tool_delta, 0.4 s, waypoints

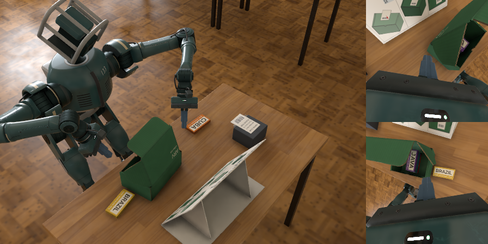R -270 1076 938, 48 87 8, -13 17 -98, 0. L 7 1165 1178, -2 77 -64, -100 0 3, 0. Base. Camera 1331, 0 70 72, 100 0 0

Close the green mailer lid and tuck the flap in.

R526557563512517465500 L511522500504516495501 B500500500
